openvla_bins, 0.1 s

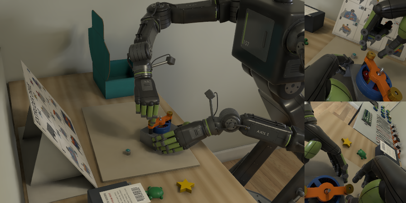R -7 58 1182, -4 87 48, 25 48 -84, 15, tips 15 26 124, 15 69 126, 7 44 74, -10 40 66, -22 39 59. L 50 113 1227, -65 17 74, 68 -32 66, 96, tips 16 15 121, 22 -111 120, 5 -111 124, -11 -103 122, -28 -104 103. Base. Camera 1529, 5 -88 -48

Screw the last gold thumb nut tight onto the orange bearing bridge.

128 129 129 128 97 111 42 128 128 128 128 128 128 128 128 128 128 128 128 128 128 128 128 128 128 128 128 128 255 128 128 128 128 128 128 128 128 128 128 128 128 128 128 128 128 128 128
